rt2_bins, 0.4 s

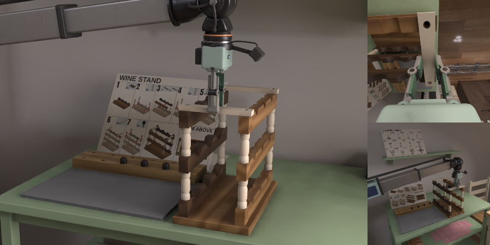R 996 19 1098, 0 0 -100, -1 -100 0, 25. Camera 1332 -1122 1336, -33 92 -23, 94 34 1

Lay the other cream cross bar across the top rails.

0 128 128 129 128 128 128 139
